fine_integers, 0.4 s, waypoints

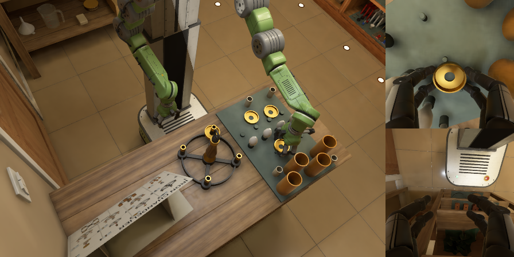R 172 -185 702, 0 0 -100, -8 100 0, 70, tips 18 -43 147, 18 43 147, -18 43 147, -18 -43 147. L 620 126 884, 0 0 -100, 89 -46 0, 54, tips 18 35 146, 18 -35 147, -18 -35 147, -18 34 147. Base. Camera 833 -576 2029, -36 31 -88, 53 84 8
17198,-18521,70170,-1289,31367,-57,6989,1842,-4335,14685,1842,4254,14676,-1842,4254,14675,-1842,-4253,14675,61993,12562,88389,26823,16345,26,5379,1833,3464,14649,1842,-3514,14654,-1842,-3486,14650,-1842,3448,14659,0,0,0

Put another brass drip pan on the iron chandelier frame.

17214,-18532,70164,-1289,31363,-62,7008,1842,-4318,14686,1842,4290,14677,-1842,4290,14677,-1842,-4289,14677,61973,12522,89189,26823,16340,27,3572,1828,1946,14342,1842,-1385,14152,-1842,-1364,14150,-1842,1334,14158,14,0,0
